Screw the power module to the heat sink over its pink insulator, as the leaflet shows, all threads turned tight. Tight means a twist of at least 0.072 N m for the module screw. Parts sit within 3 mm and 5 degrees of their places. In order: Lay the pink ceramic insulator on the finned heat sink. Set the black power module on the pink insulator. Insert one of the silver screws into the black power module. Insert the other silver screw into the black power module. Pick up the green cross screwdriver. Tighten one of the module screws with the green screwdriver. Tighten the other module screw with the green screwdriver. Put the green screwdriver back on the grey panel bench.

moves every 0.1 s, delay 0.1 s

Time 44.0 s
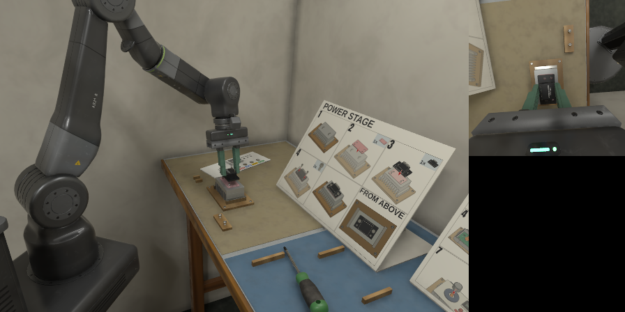C524 R500608471509598480408500460031e434493444

hold
R499504499
R499508499
R499509500
R499507500
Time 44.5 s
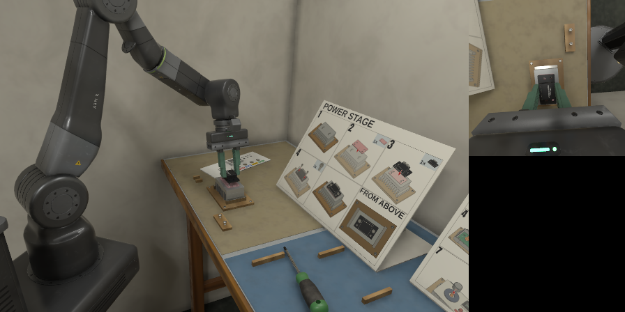C524 R500610471509598480408500460031e434494444

R499505499
R499504499
R499503500
hold
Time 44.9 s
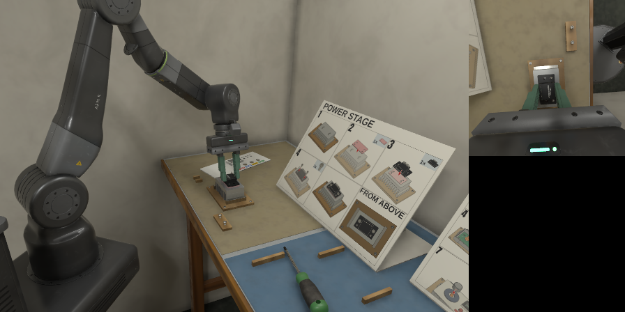C524 R500613471509598480408500460031e436495446

hold
R499500500500500500513
hold
hold
hold
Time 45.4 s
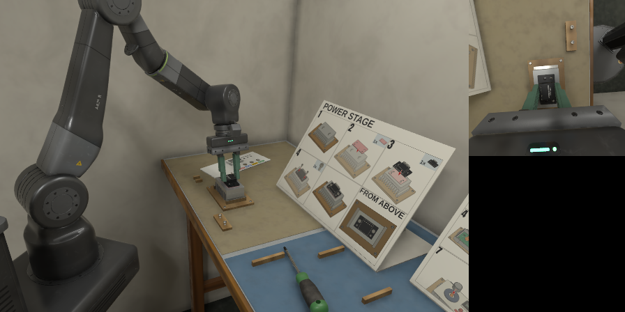C524 R500613471509598480408500460039e436495446

hold
hold
R499484498501500500480
R499472492502500501500
R497478472505500502500
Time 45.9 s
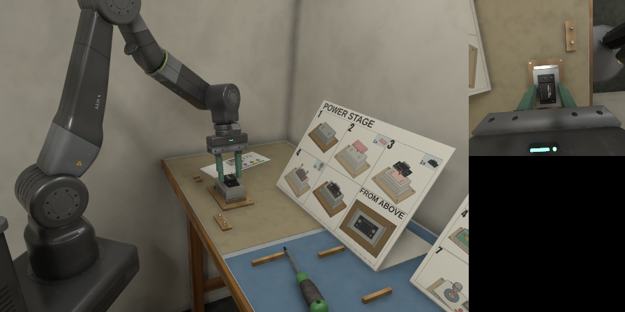C524 R500611471509598480408500460044e435494445

R496493452507500503500
R496505442509500504500
R496513443510500504500
R496518450508500503500
